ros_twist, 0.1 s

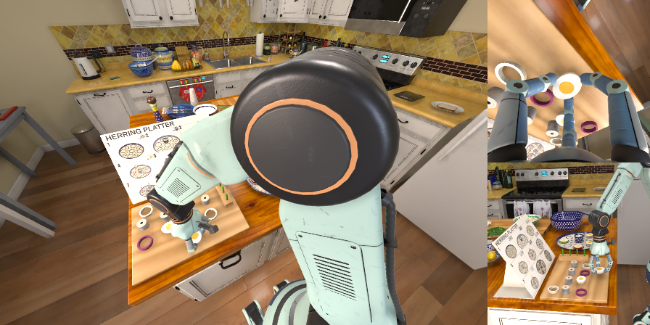R 322 218 49, 0 -1 -100, -26 96 0, 41, tips 0 -29 147, 24 14 146, -24 14 146. Base. Camera 45 172 616, 64 -33 -70, -47 -89 0

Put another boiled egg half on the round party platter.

twist: {linear: {x: 0.057, y: -0.114, z: 0.106}, angular: {x: 0.02, y: 0.00, z: -0.34}}
gripper: {position: 0.026}
thumb: {thumb_x: 0.000, thumb_y: 0.000, thumb_z: 0.000}
index: {index_x: 0.000, index_y: 0.000, index_z: 0.000}
middle: {middle_x: 0.000, middle_y: 0.000, middle_z: 0.000}
cmd_vel: {linear: {x: 0.000, y: 0.000}, angular: {z: 0.00}}
